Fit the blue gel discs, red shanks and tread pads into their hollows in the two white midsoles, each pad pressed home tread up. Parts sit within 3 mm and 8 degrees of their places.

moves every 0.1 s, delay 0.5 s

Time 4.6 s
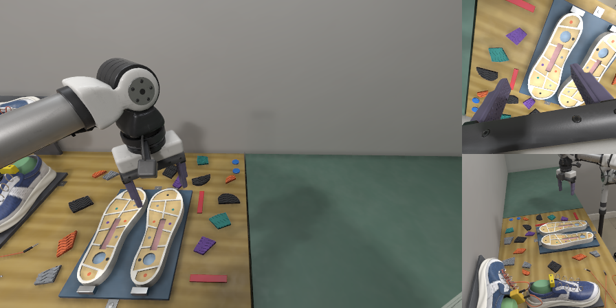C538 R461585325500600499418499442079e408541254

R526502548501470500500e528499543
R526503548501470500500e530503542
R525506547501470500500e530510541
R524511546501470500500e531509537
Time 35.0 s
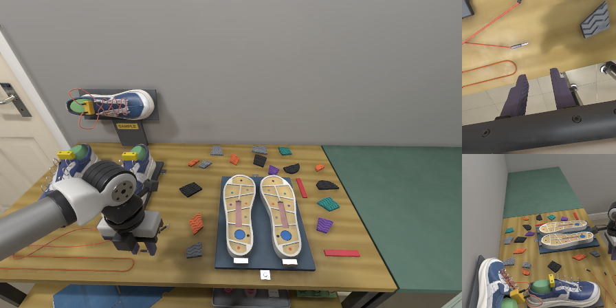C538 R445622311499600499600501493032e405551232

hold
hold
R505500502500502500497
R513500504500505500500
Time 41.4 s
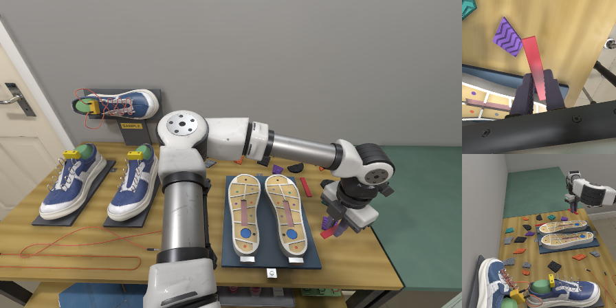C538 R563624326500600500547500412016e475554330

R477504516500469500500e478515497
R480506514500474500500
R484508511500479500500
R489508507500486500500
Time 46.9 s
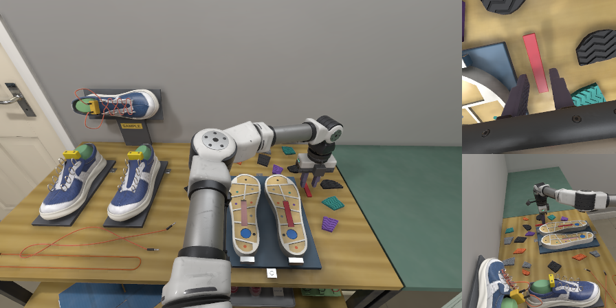C538 R566637376499600499600501501030e487566334

hold
R500500500500500500483
hold
hold
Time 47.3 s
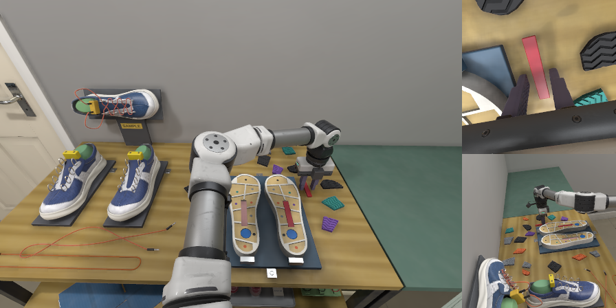C538 R565641376499600499600501501030e487568334

hold
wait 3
R500500500500500500496
hold
hold
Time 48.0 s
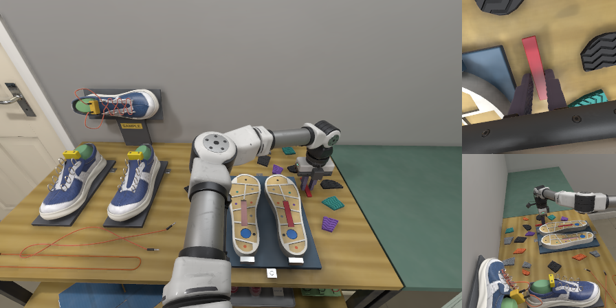C538 R565641376499600499600501501016e487568334

R500494499
R499487499
R494476496
R487469493
R476469486
R465475480
R458485476499501500500
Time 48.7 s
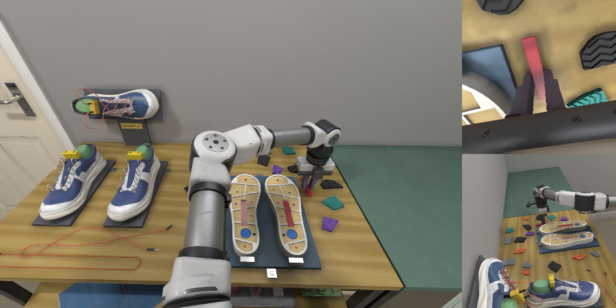C538 R565639376499600499600501501016e487568334

R455494474
R454499473499501500500
R453500473
R453501473499501500500e453497477
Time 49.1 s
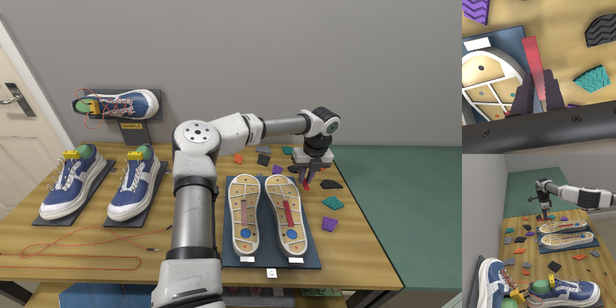C538 R557627371499600500600501501016e480561332

R454502474500502500500e454499474
R455504474
R457504475
R463506479499501501500
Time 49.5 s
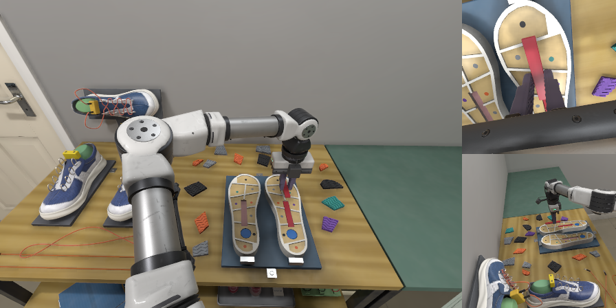C538 R538624360499600500600501499016e459555326

R471508484
R483509490
R492508495
R497505498
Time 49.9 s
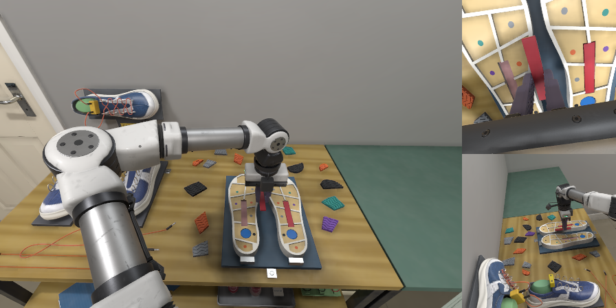C538 R518625349500600500600500497016e439553314

hold
hold
hold
R499502501
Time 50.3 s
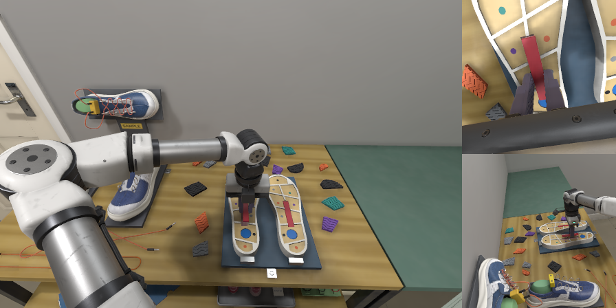C538 R507628343499600500600501497016e428554305

R499504501
R500504500
R500503500
R500503500
R500504500
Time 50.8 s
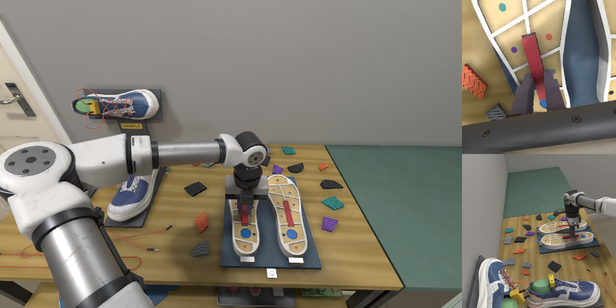C538 R507629343499600500600501497016e427554305

R500504500
R500504500
R500503500
R500502500
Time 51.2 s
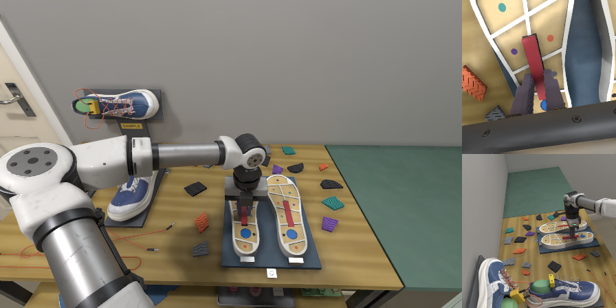C538 R507630343499600500600501497016e427555305

R500501500
hold
hold
R500501500500500500510
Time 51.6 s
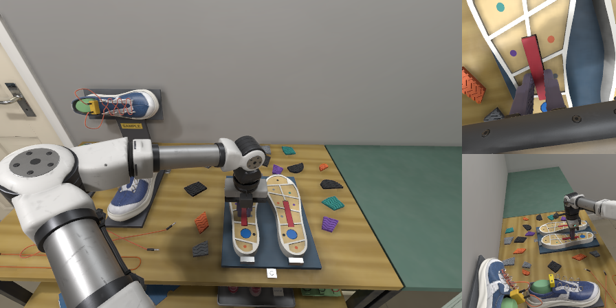C538 R507632343499600500600501497016e427556305

R500501500500500500503
R500500500
hold
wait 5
R500495500
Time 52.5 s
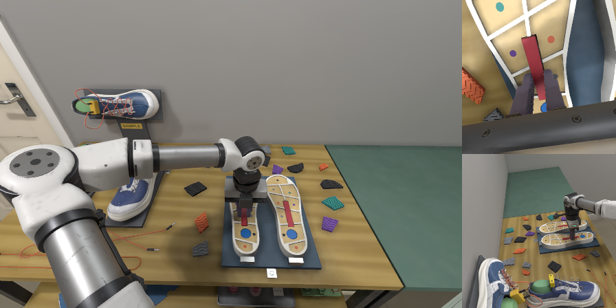C538 R507632343499600500600501497019e427556305

R498489500500501500500
R487486499500508500500
R474486498500517500500
R460491498500526500500
R453497498500531500540
R451504497500532500500
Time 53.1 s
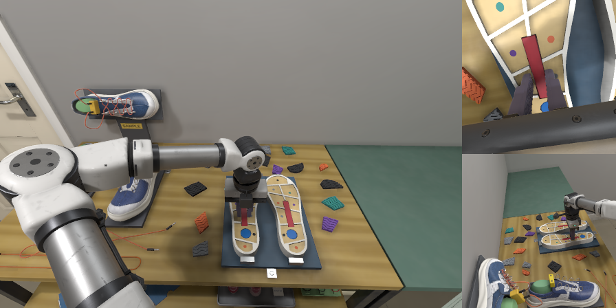C538 R507631343499600500600501497019e427555305

R455510497500530500500
R466517498500522500500
R479521499500514500500
R490518499500507500500
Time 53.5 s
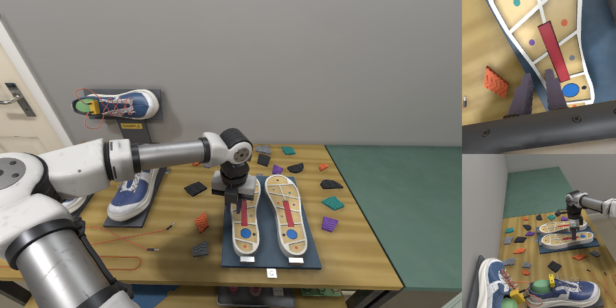C538 R496626343499600500596501473019e420555296

R496512500500503501500e498509500
R499506500
hold
hold
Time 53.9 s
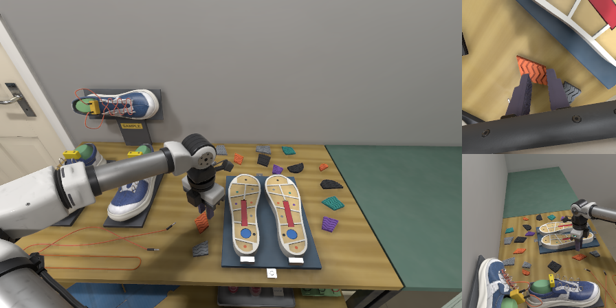C538 R478630342500600500577500436030e410561283

R501503500500499500500
R501507501
R501508501
R500507500
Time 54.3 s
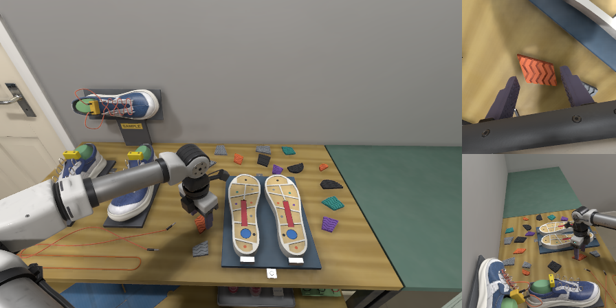C538 R475636341500600500572500431059e408565282

R500505500
R500503500
hold
hold
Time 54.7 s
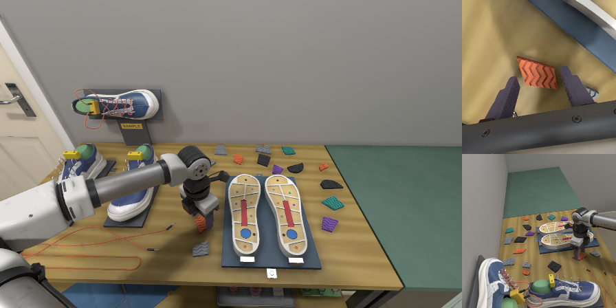C538 R475638342500600500573500432059e408566282

R500500500500500500476
hold
hold
hold
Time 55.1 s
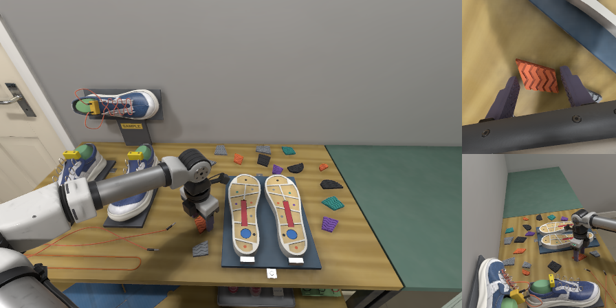C538 R475640342500600500573500432059e408567283

hold
hold
hold
hold
hold
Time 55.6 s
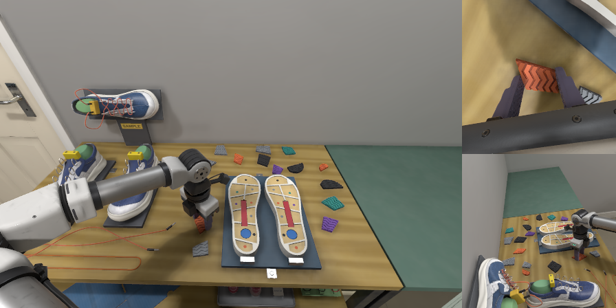C538 R475640342500600500573500432045e408567283

hold
R500495500
R501488500
R506477502500502500500
R512470504500506500500
R524470509500511500500
R536474514500516500500
R543483517500519500500
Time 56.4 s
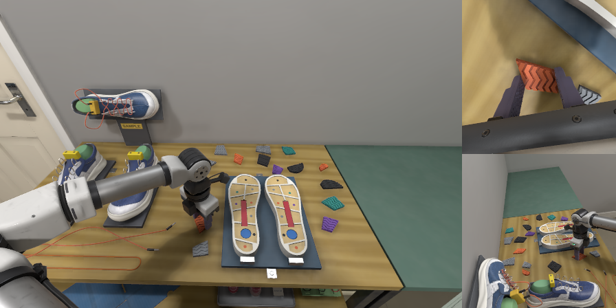C538 R475638342500600500573500432044e408566283

R546493518500521500500
R546499518500521499500
R544503517500520499500
R537507514500517500500
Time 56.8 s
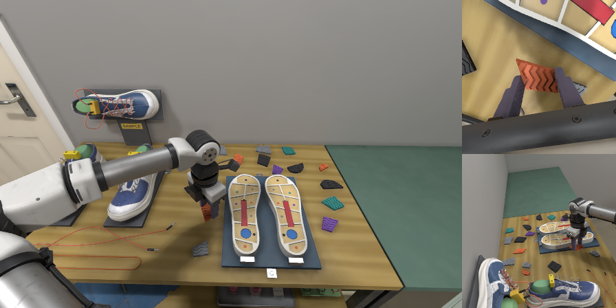C538 R483626345500600500564500423044e412561287

R528509511500513500500
R516510506501507500500
R507508503501503500500
R502505501
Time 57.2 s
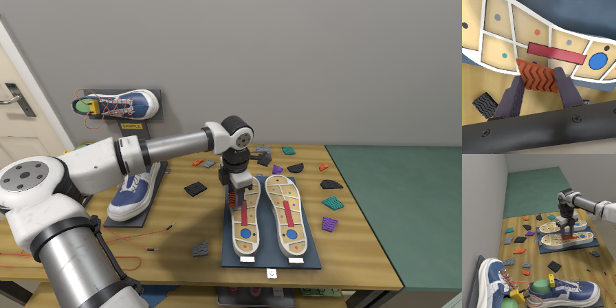C538 R502623352500600499537499407044e424560303

R501502500
hold
hold
R500502500
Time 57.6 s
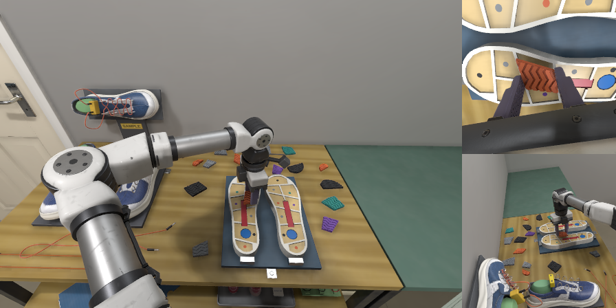C538 R513627356499600500522500402045e434563313

R500504501500499499500
R500504501
R500503500
R500503500
R500504500
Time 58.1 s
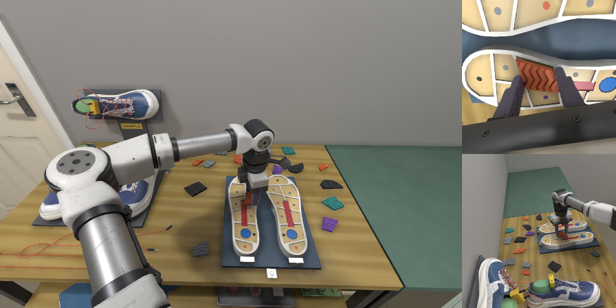C538 R513628356500600500521500402045e434563314

R500505500
R500506500
R500510500499500500500
R500514500
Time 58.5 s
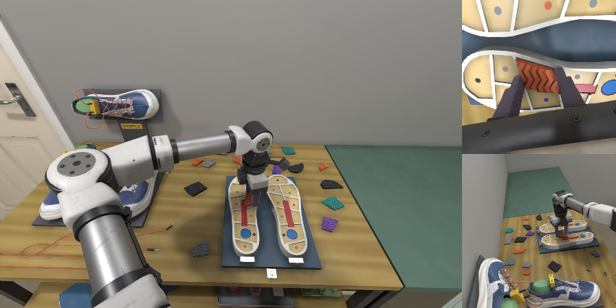C538 R513630356501600499522499402046e434564314

R500517500
R500520500
R500520499
hold
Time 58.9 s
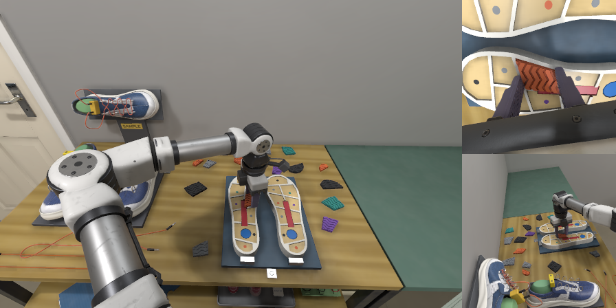C538 R513631357500600500522500402046e434565314

hold
R500511500
R500504500499500500510
R500501499499500500506
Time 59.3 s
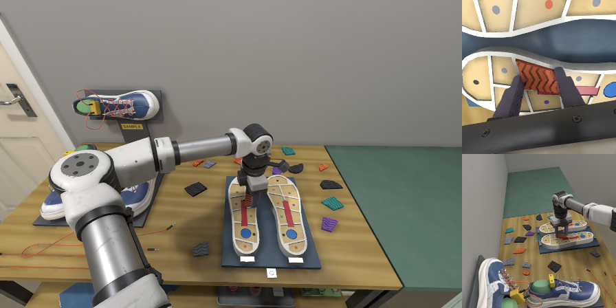C538 R513631357500600500522500402046e434565315

R500500500
hold
hold
hold
hold
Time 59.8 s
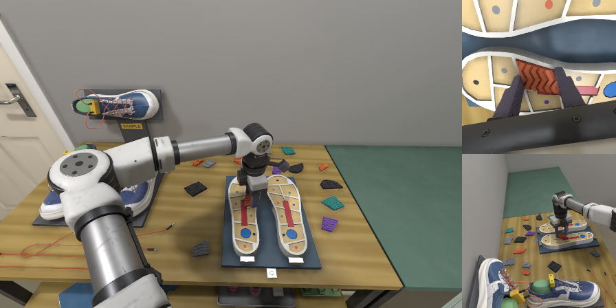C538 R513631356500600500522500403046e434565314

hold
R501495500
R502490502500502500500
R508489512501507500500
R516491523500513500508
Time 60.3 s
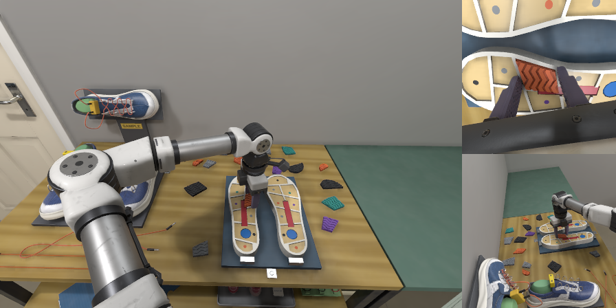C538 R513631356500600499522499403052e434565314

R523494533500518500500
R526496538500522500500
R527498540500523500500
R528499541501523500500
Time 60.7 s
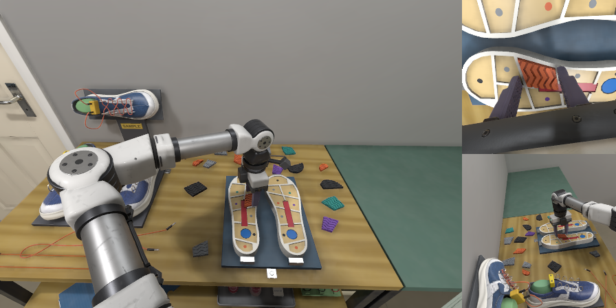C538 R514628357500600499520499402052e435564314

R528500542501524500500
R528502541501523500500
R526507539501522500500
R523512535501520500500
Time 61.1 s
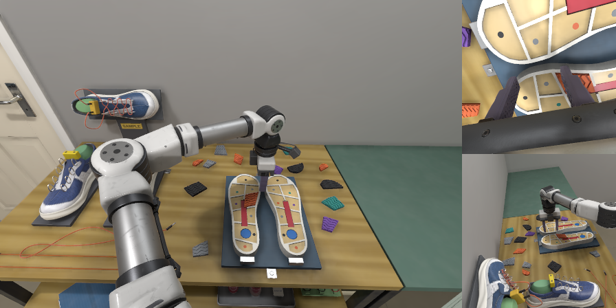C538 R524626372500600498491498400060e446565322

R517519526501514500500
R510522516501509500500
R504518508
R501512503
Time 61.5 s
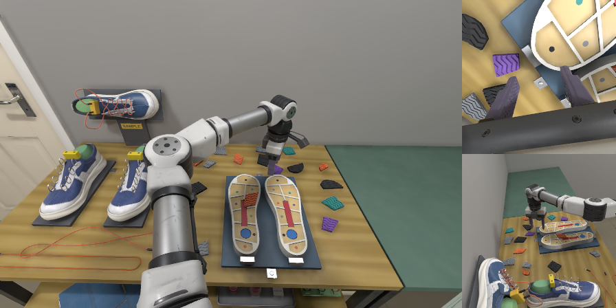C538 R537626389500600498458498409060e466568331

hold
R500502500
hold
hold
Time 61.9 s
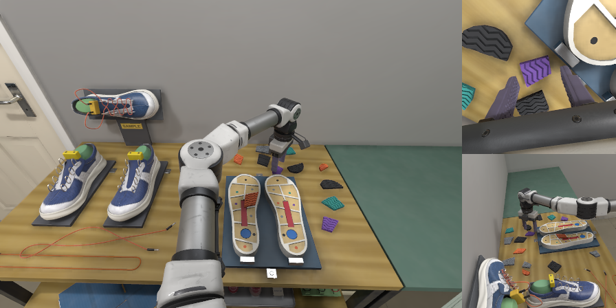C538 R543634399500600498441498419060e481573334

R500503501500501500500
R500507501
R500509501
R500507501
R500505500
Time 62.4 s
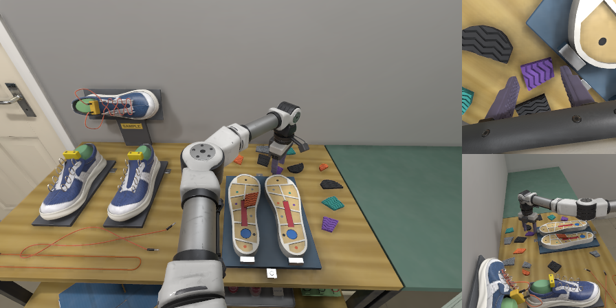C538 R543636399500600498441498419060e482575334

R500503500
hold
hold
R500500500500500500476
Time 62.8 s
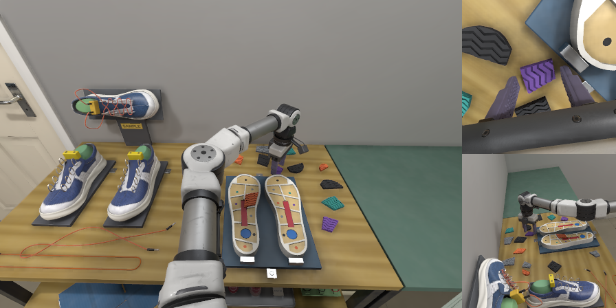C538 R543639399500600498440498420060e482576334

hold
hold
hold
hold
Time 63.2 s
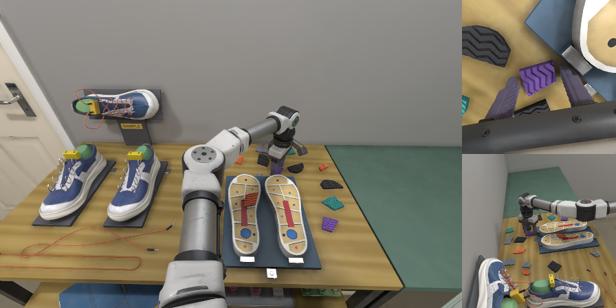C538 R543640400500600498440498420060e482577334

hold
hold
hold
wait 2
R500495500
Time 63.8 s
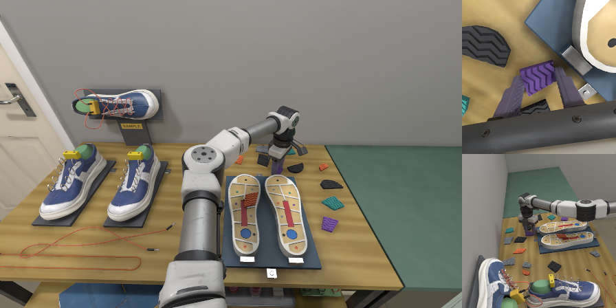C538 R543640400500600498440498420045e482577334

R500488500
R500478498
R500471493500499500500
R501469481500496500500
R503471468500493500500
R503482458500491500500
R503493452499490500500
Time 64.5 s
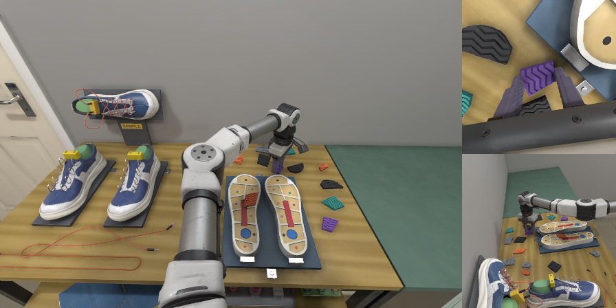C538 R543637399500600498440499420045e482576334

R503499450499489499500
R503501450499489500500
R503502452499489500500
R503504455499490500500
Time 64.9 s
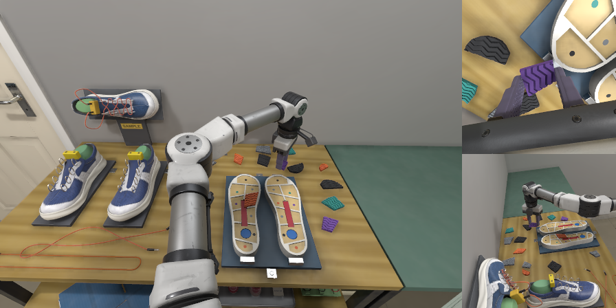C538 R544624390500600500446499416045e476568333

R503507462499492500500e490503497
R502509471499494500500
R501510483499496500500
R501508492
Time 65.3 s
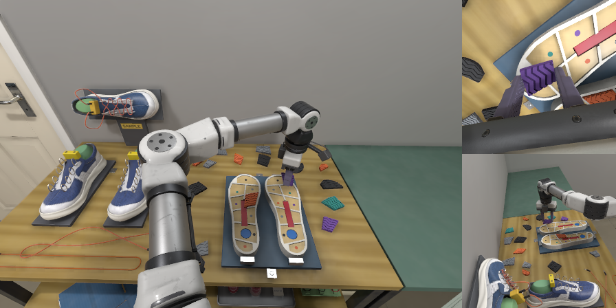C538 R545623368500600500461500408045e464565330

R501505497
hold
hold
hold
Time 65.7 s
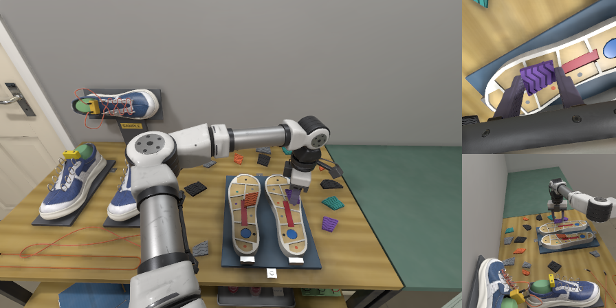C538 R545626354500600499471499404045e459564328

R500502501500499500500
R500505501
R500505500
R500503500
R500503500
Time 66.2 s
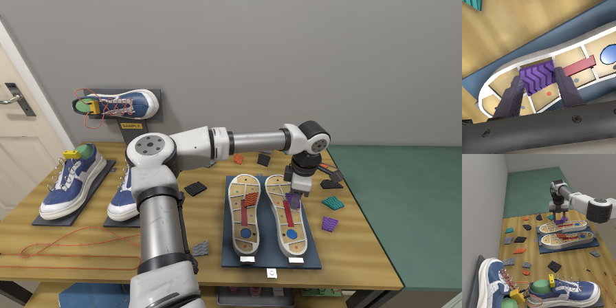C538 R546628352500600499472499404045e459565328

R500504500
R500505500
R500507500
R500510500
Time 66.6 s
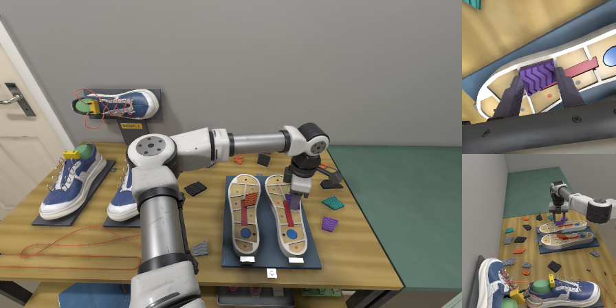C538 R546629353500600499473499404046e459566328

R500514500
R500518500
R500521500
R500521500
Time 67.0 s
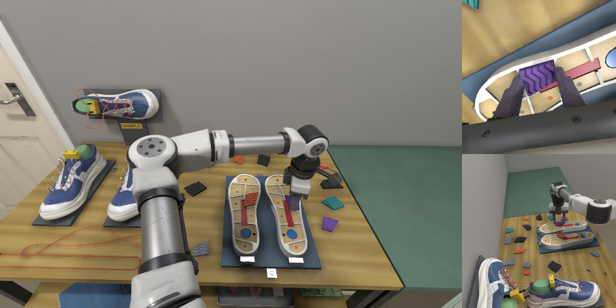C538 R546631353500600499473499404046e459567329

hold
hold
R500512500
R500504500499500500510
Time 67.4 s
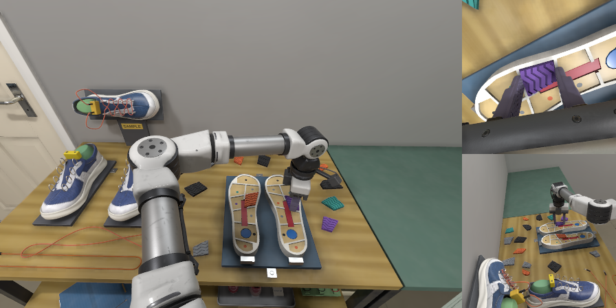C538 R546631353500600500473500404046e460567329

R500501500500500500506
R500500500
hold
hold
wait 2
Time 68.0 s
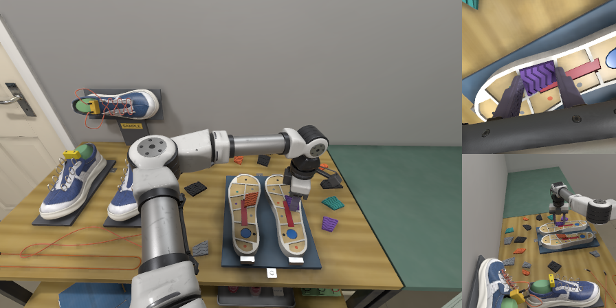C538 R546631353499600499473499404046e459567329

hold
R501495500
R503490502
R512489508500498500500
R523491515500496500500
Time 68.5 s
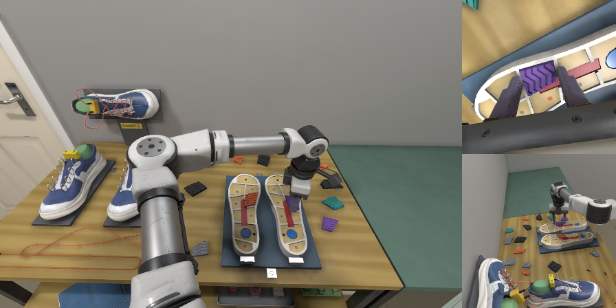C538 R546631353500600499473499404052e459567329

R533493521500495500500
R539496524500494500500
R541498526500494500500
R541500527500493500500
